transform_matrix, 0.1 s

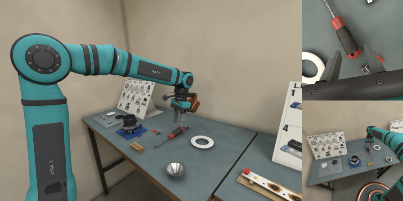R 649 28 64, -18 3 -98, 17 98 0, 45. Camera 176 -485 399, 51 81 -28, 83 -55 -11
matrix: -0.967 0.174 -0.185 0.649 0.171 0.985 0.030 0.028 0.187 -0.003 -0.982 0.064; gripper: 0.045

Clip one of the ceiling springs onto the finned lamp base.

matrix: -0.837 0.538 -0.100 0.672 0.534 0.843 0.065 0.031 0.119 0.001 -0.993 0.062; gripper: 0.042
